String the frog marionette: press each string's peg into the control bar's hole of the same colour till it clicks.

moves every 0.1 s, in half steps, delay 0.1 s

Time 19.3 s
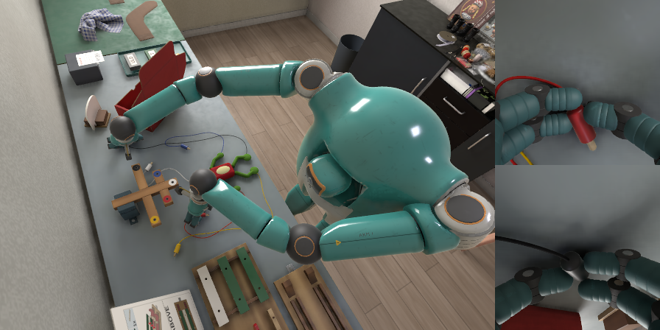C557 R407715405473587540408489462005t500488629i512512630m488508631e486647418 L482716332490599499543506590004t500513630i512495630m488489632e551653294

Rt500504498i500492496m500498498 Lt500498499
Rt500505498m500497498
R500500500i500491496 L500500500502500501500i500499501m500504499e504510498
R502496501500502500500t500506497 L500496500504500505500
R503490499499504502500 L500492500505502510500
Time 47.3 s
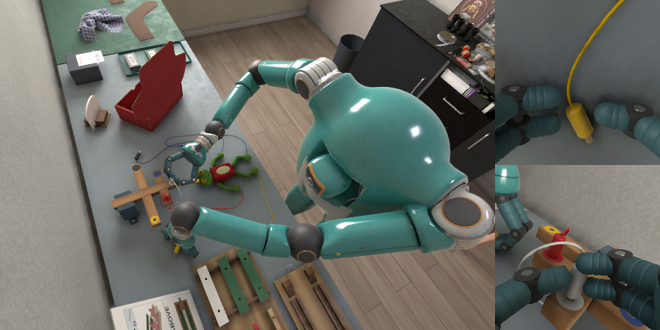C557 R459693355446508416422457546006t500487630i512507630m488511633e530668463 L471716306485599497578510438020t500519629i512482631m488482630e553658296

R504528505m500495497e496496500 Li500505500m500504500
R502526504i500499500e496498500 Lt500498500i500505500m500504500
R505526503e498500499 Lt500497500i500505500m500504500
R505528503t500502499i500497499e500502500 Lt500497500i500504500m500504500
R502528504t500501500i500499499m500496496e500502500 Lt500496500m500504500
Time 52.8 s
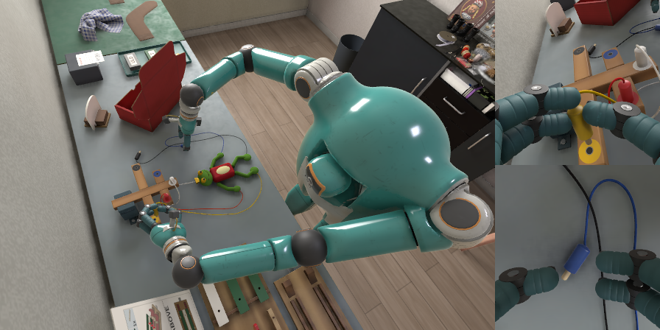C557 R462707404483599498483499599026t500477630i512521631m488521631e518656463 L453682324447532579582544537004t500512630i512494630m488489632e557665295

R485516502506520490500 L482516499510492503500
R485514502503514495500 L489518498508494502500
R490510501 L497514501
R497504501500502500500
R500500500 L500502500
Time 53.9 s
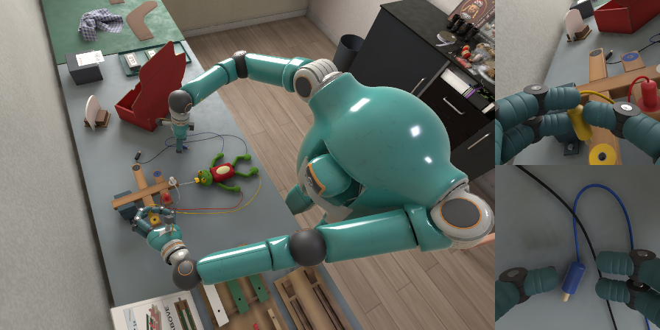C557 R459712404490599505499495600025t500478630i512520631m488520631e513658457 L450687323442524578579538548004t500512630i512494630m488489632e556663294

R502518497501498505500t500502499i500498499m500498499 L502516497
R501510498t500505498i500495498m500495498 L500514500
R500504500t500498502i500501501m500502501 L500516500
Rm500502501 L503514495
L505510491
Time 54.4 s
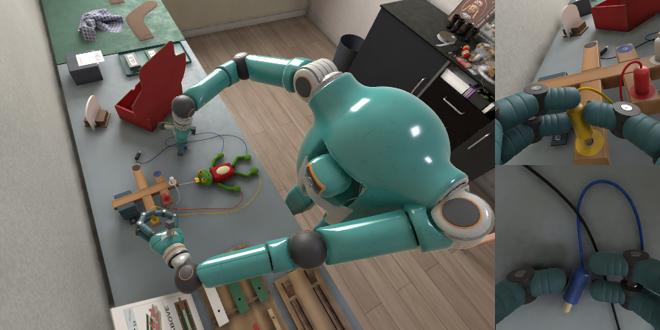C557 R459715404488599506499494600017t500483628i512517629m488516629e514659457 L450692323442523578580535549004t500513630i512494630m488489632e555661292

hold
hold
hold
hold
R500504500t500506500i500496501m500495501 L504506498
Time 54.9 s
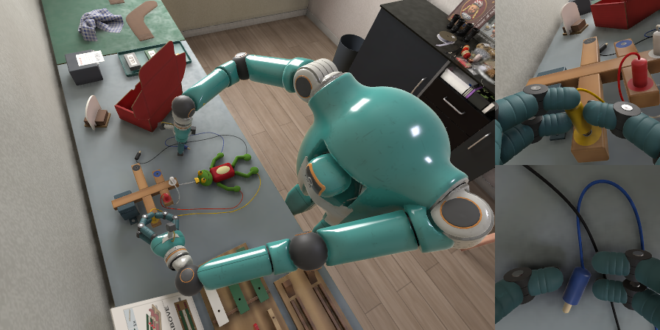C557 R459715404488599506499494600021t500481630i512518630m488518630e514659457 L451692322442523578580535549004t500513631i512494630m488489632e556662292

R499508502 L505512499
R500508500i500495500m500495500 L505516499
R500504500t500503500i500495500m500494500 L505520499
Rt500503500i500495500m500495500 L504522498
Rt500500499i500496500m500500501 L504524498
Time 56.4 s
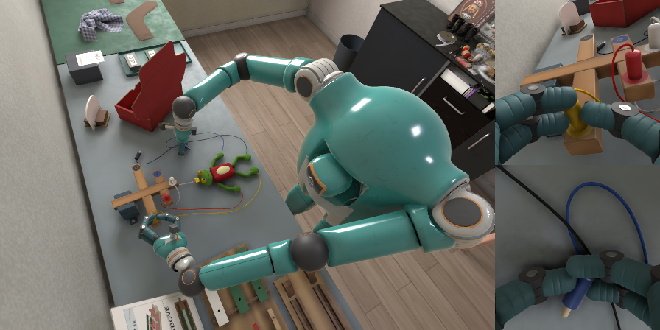C557 R459716404488599506499494600000t500491628i512501626m488513630e514660457 L452694322442522579580536548005t500511630i512492631m488487633e556662291

Rt500502500i500505503m500494499
R495498497498498503500t500501500 L503520495t500501500i500499500m500503498
R496494495496494507500m500495499 L499512497499500497500t500506500i500493500m500498498
R497488493495490513500t500501499i500502501 L498506499500500500500t500510500i500488500m500493498
R496484491492484516500 L499500497t500510500i500487500m500492498
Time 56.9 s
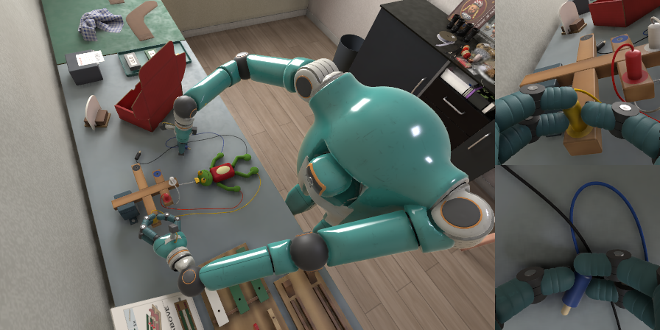C557 R459715403484599504496496600003t500489630i512506629m488512632e516659459 L452694322442522579580536548009t500514630i512490630m488486632e556663292

R498480487490480520500 L499494497i500487502m500493499
R499476483488478523500m500496498 L498488496502500501500i500488502
R499476478487476525500e532500524 L500484500502504501500i500496501m500499500
R498476476487476525500m500495498 L504484500501506503500i500501500
R498474473489478526500t500503499 L507482500501508503500
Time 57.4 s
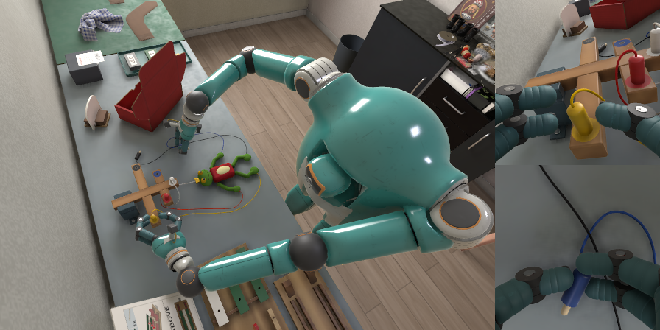C557 R458708398464593489476502597004t500488629i512507630m488512632e523658465 L452692322443522580580537547028t500522629i512476631m488478630e556663292

R496470467489478526500 L511476497498512503500
R496470465487476525500 L520472493498514503500
R496470465487476525500 L529468487500514504500
R495470462489476526500t500502499 L531470484500512504500
R494470459489476526500 L530468481498510503500
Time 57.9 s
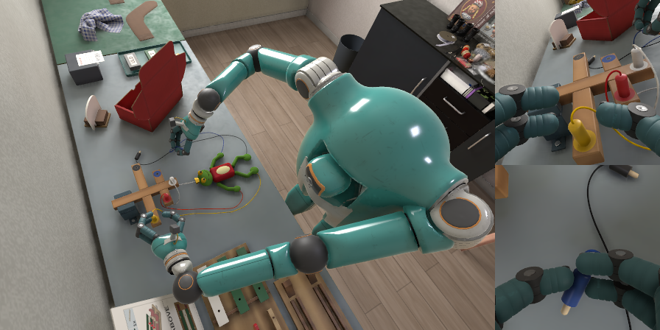C557 R456701390449581472456503590004t500489630i512507630m488512632e527658468 L456685320451521585583540538026t500522629i512479630m488479630e556663290

R494470459489476526500 L526468476
R494470459489476526500 L518468469499502502500
R494472459489476526500 L510472464499496502500
R494472459489478526500m500496498 L502472462499492502500
R493474461489478526500 L498478457498490499500
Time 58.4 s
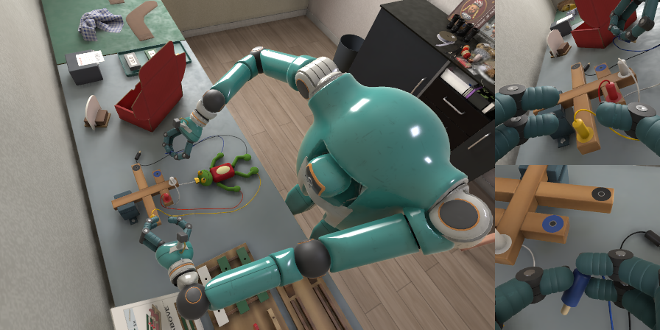C557 R454691376439561450435497576004t500488630i512507630m488512632e530660468 L462675312452521585583543536026t500522629i512479630m488479630e560668288

R490476462489476526500 L497484454498488499500
R491478464489476526500 L501492459498486499500
R493480465489476526500 L506500466499486497500
R492484467492476525500 L509504477499490497500
R490488471492476525500 L508506484500494500500
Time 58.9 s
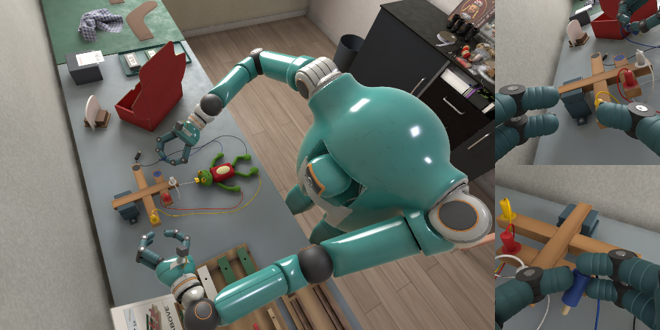C557 R451684366440540431421486560004t500488630i512507630m488512632e528660467 L462672301443523579579542545026t500522629i512479630m488479630e563671286

R489492475489476526500 L505504491
R489498479489476526500 L502502497
R487504483492474525500
R486510489492474525500
R487514495493478524500
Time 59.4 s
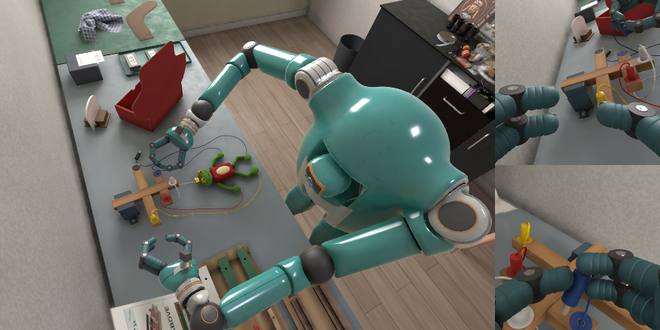C557 R448682359451520415415469542004t500488630i512507630m488512632e518650466 L463672299442523578578543546026t500522629i512479630m488479630e563672286

R488518500493482519500
R490518501495486513500e471484483
R492514502498488508500
R493508503500494504500
hold
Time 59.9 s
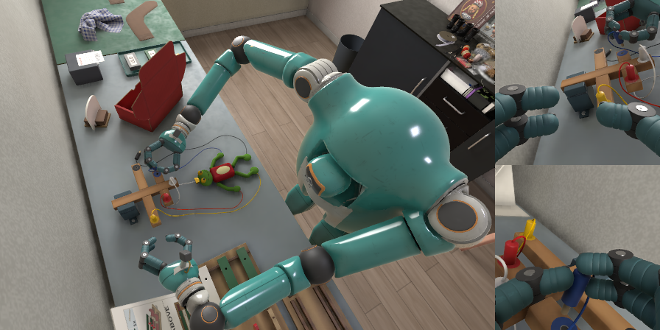C557 R445685359461510408415458532004t500488630i512507630m488512632e511646462 L463672299442523578578543546026t500522629i512479630m488479630e563672286

hold
hold
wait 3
L503502499
hold
hold
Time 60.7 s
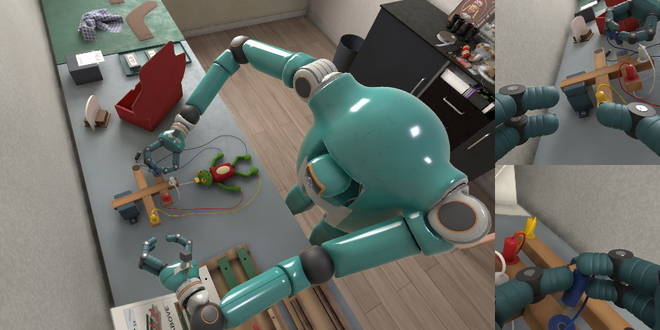C557 R445686360461510408415458532004t500488630i512507630m488512632e512646462 L463672299442523578578543546026t500522629i512479630m488479630e564673286

hold
R495496509
R492494516
R489500522
R488510521
R491514511
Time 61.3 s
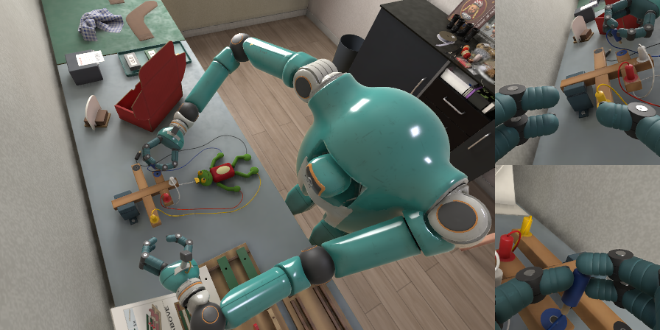C557 R443685363461510408415458532004t500488630i512507630m488512632e511644462 L463672299442523578578543546026t500522629i512479630m488479630e564673286

R497518501
R501514494
R502510492
R501504494
hold
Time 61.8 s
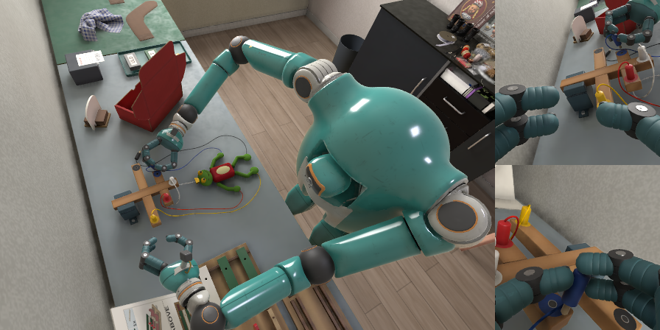C557 R442689363461509408415458532004t500488630i512507630m488512632e511646461 L463672299442523578578543546026t500522629i512479630m488479630e564673286

hold
hold
R495492513
R487486525
R484486530
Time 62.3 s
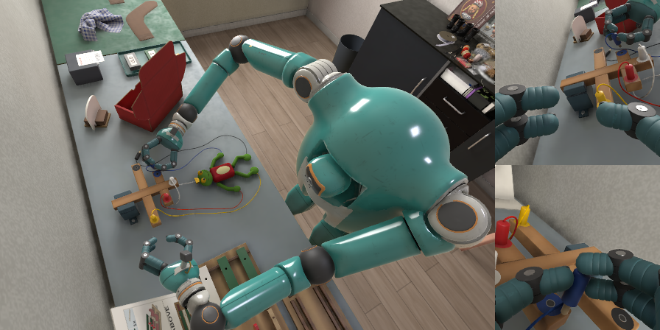C557 R441687365461509408415458532004t500488630i512507630m488512632e511644462 L463672299442523578578543546026t500522629i512479630m488479630e564673286

R484494530
R486504527
R491510523
hold
hold
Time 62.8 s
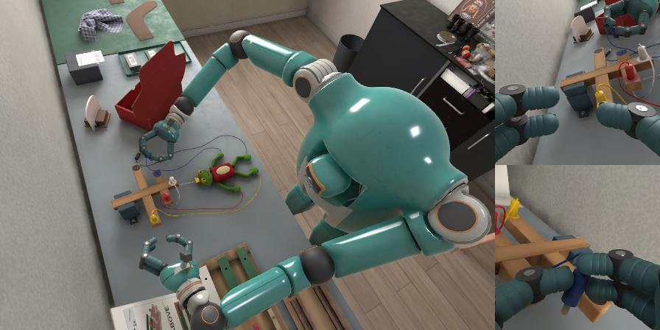C557 R438687372461509408415458532004t500488630i512507630m488512632e511642462 L463672299442523578578543546026t500522629i512479630m488479630e564673286

R500500500
hold
R498500503
R493498519
R488498532
R490502529
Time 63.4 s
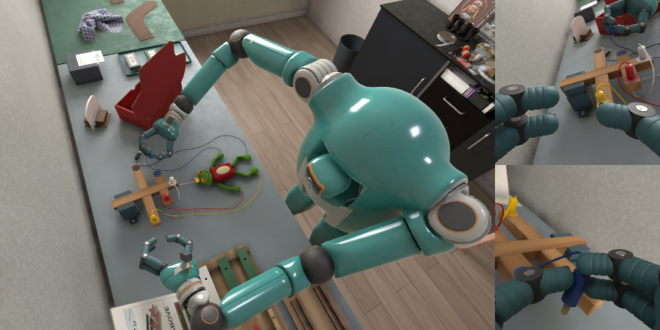C557 R437687376461509408415458532004t500488630i512507630m488512632e511640463 L463672299442523578578543546026t500522629i512479630m488479630e564673286

R496504514
R508500484
R521496454
R527494439
R528496438
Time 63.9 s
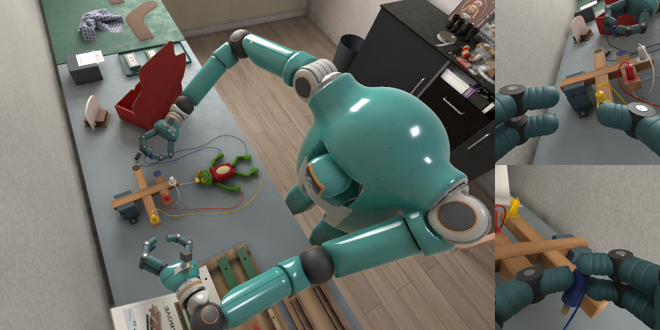C557 R440687369461509408415458532004t500488630i512507630m488512632e511642463 L463672299442523578578543546026t500522629i512479630m488479630e564673286

R524494444
R518496457
R511498478
R504498493
hold
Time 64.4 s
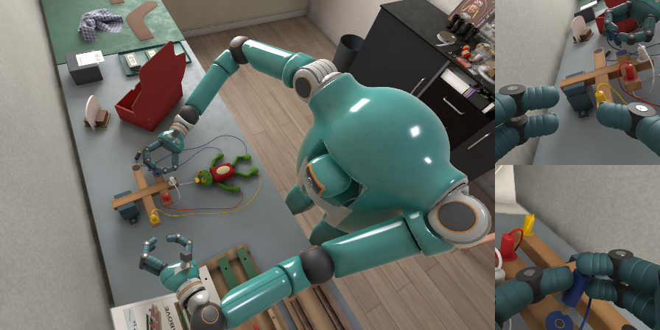C557 R444686360461510408415458532004t500488630i512507630m488512632e511646461 L463672299442523578578543546026t500522629i512479630m488479630e564673286

hold
hold
hold
R500508500501500503500
R501516498501498505500
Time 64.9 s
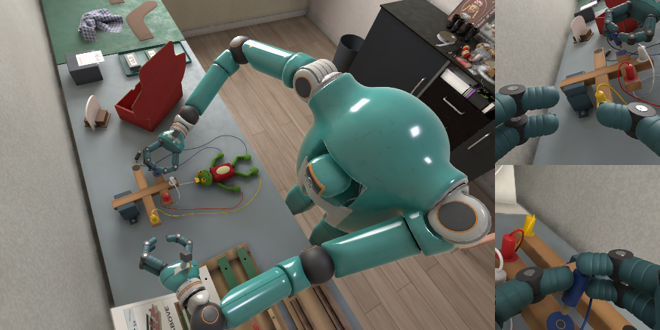C557 R444687360461510408415457532004t500488630i512507630m488512632e511647461 L463672299442523578578543546026t500522629i512479630m488479630e564673286

R501518498
R500514500
R500514500e496502495
R502514501e496498495
R501510505
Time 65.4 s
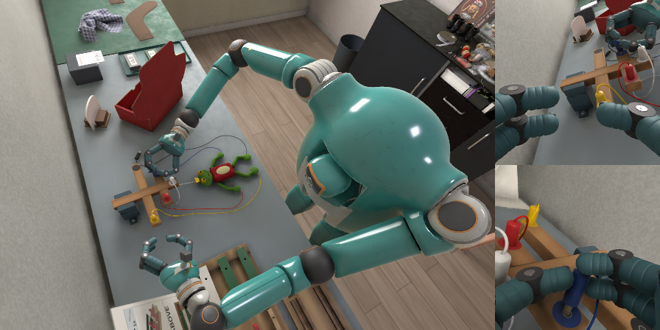C557 R444691360462509408416456531004t500488630i512507630m488512632e510648460 L463672299442523578578543546026t500522629i512479630m488479630e564672286

R502508508
R504506509
R504502509t500502499 L500500500
Ri500501501
hold
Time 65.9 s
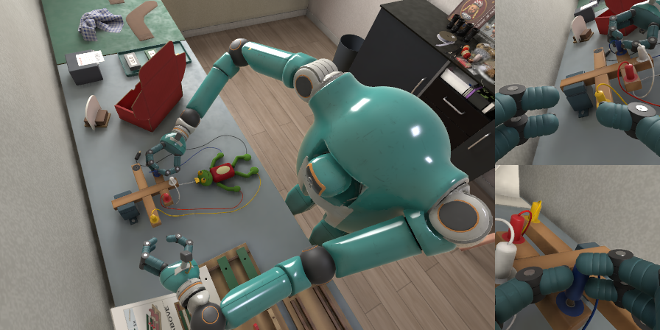C557 R445692361462509408416456531005t500488630i512507629m488512632e511648460 L464673299442523578578542546026t500522629i512479630m488479630e564672286

hold
R500508504
R499514509t500501499
R500518507
R501522505i500501501
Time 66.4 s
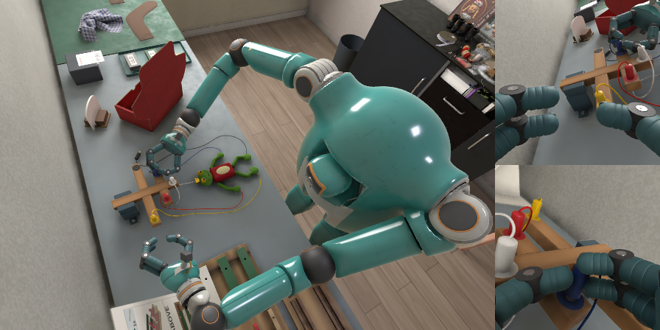C557 R445693362462509408416455531005t500488630i512508630m488513633e511648460 L464672299442523578578543546026t500522629i512479630m488479630e564672286

R502524504
R502524504t500502499
R502526504t500503499i500498500m500493497
R502528504t500503498i500497499m500492496
Rt500503498i500496499
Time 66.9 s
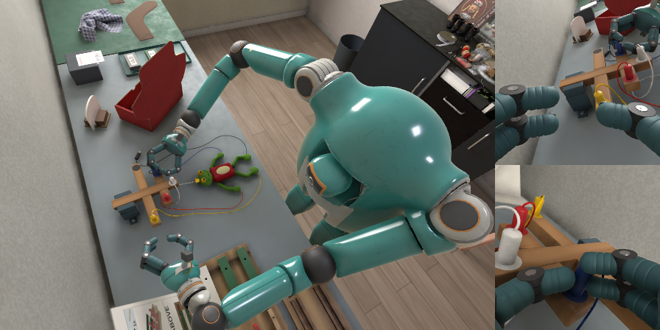C557 R445694363462507408416455531006t500490629i512510630m488515634e512650460 L464672299442523578578543546026t500522629i512479630m488479630e564672286

hold
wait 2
R501520503t500502499i500497499m500493497
R500512500501500498500t500501500i500499500m500498499
R500506500t500499500i500501500m500501500
R498500499500500500500t500497500i500502500m500502500
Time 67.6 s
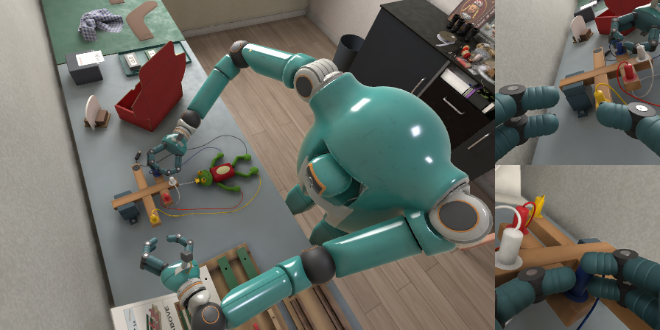C557 R445694363462507408416455531006t500490629i512511630m488515634e512650460 L464673299442523578578542546026t500522629i512479630m488479630e564672286

R498494499t500496500i500504500m500504500
R498490499t500495500i500505501m500505500
R500486500505502499500t500490500i500509500m500507498
R502488504514504499500m500504498
R504488505523506497500m500502498
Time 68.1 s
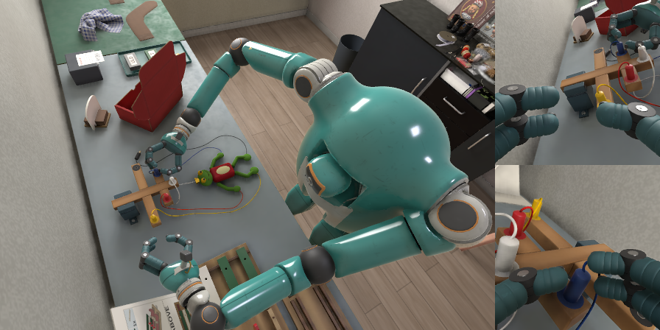C557 R445691363461512409417453530022t500480629i512518630m488522632e512646462 L463672299442523578578543546026t500522629i512479630m488479630e564672286

R504490505529508494500i500503500
R504490509534508494500m500499499
R504490512535508493500
R502494513536506491500
R497496512536506491500
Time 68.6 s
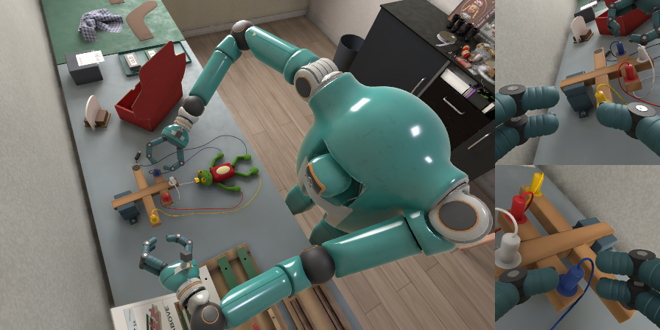C557 R446689365457542420415451521026t500478629i512521630m488521631e511631465 L464672299442523578578543546026t500522629i512479630m488479630e564672286

R490496513536506491500
R486498515537508489500e474428473
R477498519537508489500e479454476 Le500504500
R471504518536506487500e480484479
R457494517533504487500e478504478
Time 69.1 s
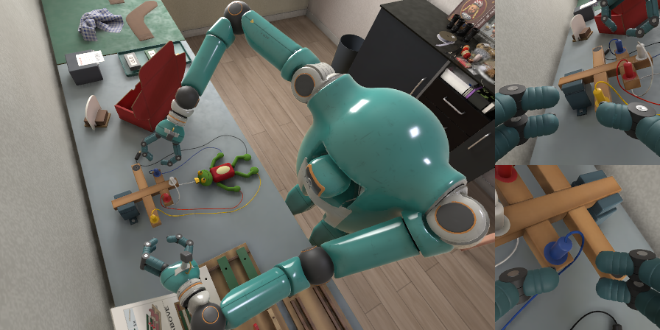C557 R441688370457569442412454511026t500478629i512521630m488521631e505616459 L463671299441523578578543546026t500522629i512479630m488479630e563672286

R457512517536502482500e467530469
R444504515535500484500e463534461
R436512518535500481500e455540447
R430514519535500481500
R431524522535496481500
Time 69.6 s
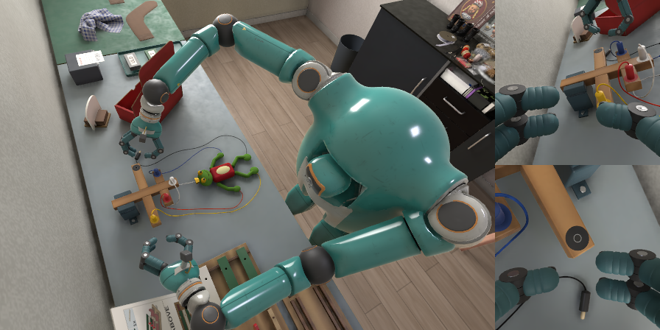C557 R426691376472590467405470500026t500478629i512521630m488521631e494625446 L463672299442523578578543546026t500522629i512479630m488479630e564672286

R441538525531492479500
R455548529529490478500
R478558529526488480500
R497560528518486485500
R509550524511490490500
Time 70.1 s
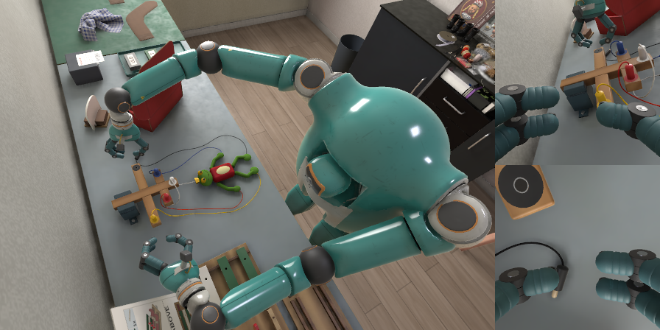C557 R418705384493599487402491484026t500478629i512521630m488521631e485635427 L463672299442523578578543546026t500522629i512479630m488479630e564672286

R511534516508494495500
R507518509504498498500
R502506504
hold
hold
R503520502t500504500i500497500m500496500
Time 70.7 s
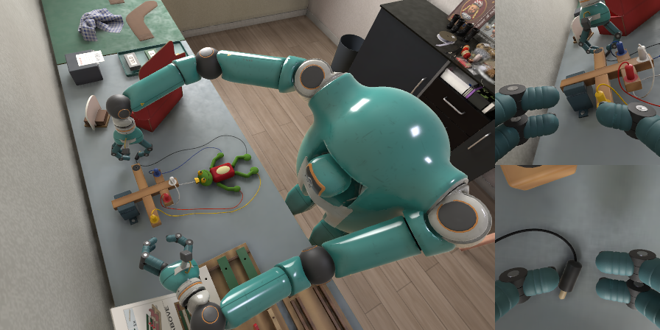C557 R420709386496599490402495481026t500478629i512521630m488521631e486637427 L463672299442523578578543546026t500522629i512479630m488479630e564672286

R506538501t500505500i500495500m500495500
R504534500t500505500m500495500
R501516498i500495500m500495500
R500506500t500503500i500495500m500495500
Ri500495500m500495500
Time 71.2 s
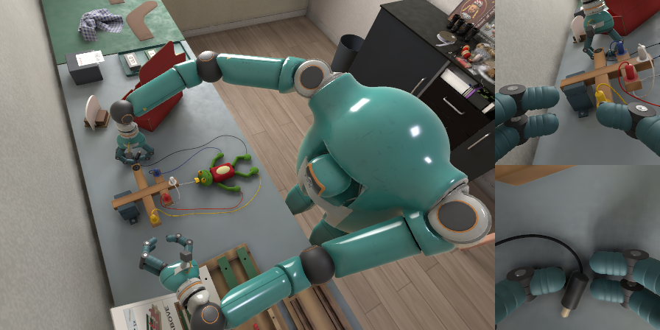C557 R421715386496599490402495482016t500483629i512516630m488515631e486639426 L463672299442523578578543546026t500522629i512479630m488479630e564672286

Rt500503500i500495500m500495500
Rt500503500i500496500
Rt500504500m500499500
Rt500505496i500496497m500495497
Rt500512492i500491494m500489493
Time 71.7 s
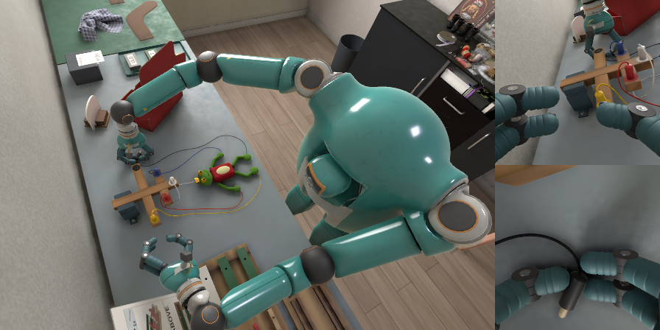C557 R421715386496599490402494482008t500486630i512510630m488511631e486639426 L464672299442523578578543546026t500522629i512479630m488479630e564672286

Rt500514489i500488492m500485491
Rt500514491i500490495m500485492
Rt500512493i500495498m500485493
Rt500510495i500499501m500486494
Rt500508496i500501502m500488495
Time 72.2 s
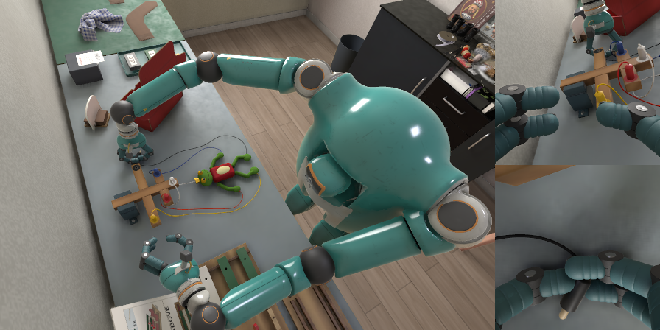C557 R421716386496599490402494482000t500490627i512500625m488512630e486640426 L464672299442523578578543546026t500522629i512479630m488479630e564672286

Rt500505497i500503502m500490496
Rt500503499i500504503m500492497
R502496501498502503500t500502500i500504503m500492498
R504488500496504507500t500502500i500503503m500493499
R512476500490508513500t500501500i500503502
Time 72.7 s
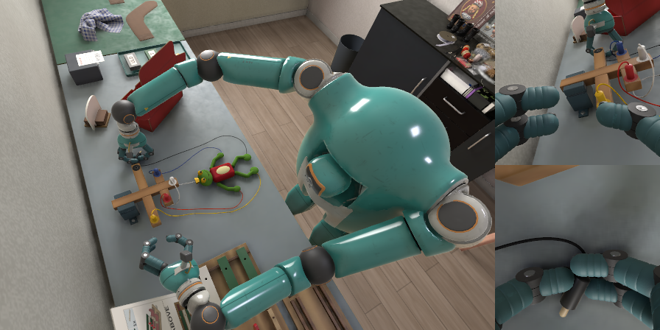C557 R421714386493599489402492483002t500488629i512504629m488512632e487638429 L463673299442523578578542546026t500522629i512479630m488479630e564672286

R522466499484510519500
R539458498479510523500m500494497
R552452494474508524500
R561450488471504522500t500502499
R564448482467502520500m500495498
